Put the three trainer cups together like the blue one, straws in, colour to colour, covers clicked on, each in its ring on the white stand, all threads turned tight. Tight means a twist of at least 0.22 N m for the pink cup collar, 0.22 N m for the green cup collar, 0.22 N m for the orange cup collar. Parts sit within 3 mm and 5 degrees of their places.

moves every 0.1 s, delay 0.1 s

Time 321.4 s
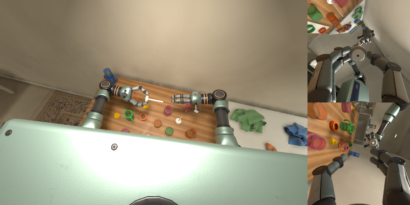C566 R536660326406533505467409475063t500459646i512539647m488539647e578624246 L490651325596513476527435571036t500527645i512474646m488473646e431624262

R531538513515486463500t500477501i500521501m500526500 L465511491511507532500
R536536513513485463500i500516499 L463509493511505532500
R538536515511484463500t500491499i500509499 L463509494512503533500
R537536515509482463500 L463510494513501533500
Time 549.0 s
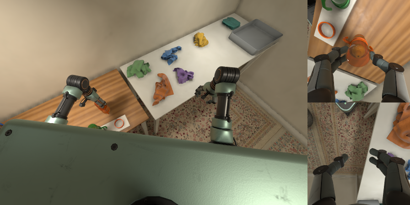C566 R577655328499600507431494572051t500465645i512534646m488534646e570624250 L414674328500600501411499545046t500532644i512468646m488468646e401613250

L527483474502466500500
L530490471503463500500
L532495469504460499500
L534501467505458498500
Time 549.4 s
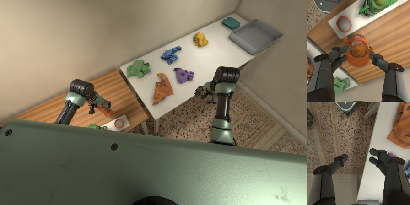C566 R577655329499600507431494572051t500465645i512534646m488534646e570624250 L426668317497600505400498496046t500532644i512468646m488468646e402614240

L534505467505457498500
L530507471504460498500
L524507476504466498500
L516506483503476499500
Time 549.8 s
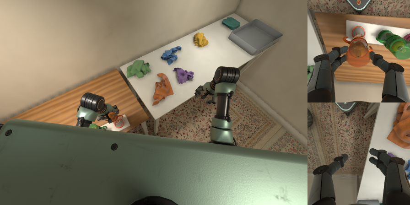C566 R577655329499600507431494572051t500465645i512534646m488534646e570624250 L439669305496599510420503440046t500532644i512468646m488468646e419620225

L510504489501484500500
L504503495500492500500
hold
hold
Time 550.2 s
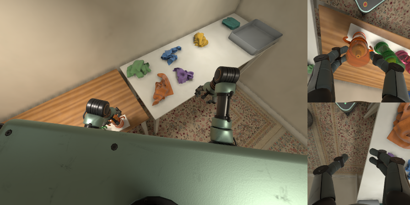C566 R577655329499600507431494572051t500465645i512534646m488534646e569624250 L442671302494599511434504425046t500532644i512468646m488468646e430621218

hold
L500500499501500500500
hold
L500503498
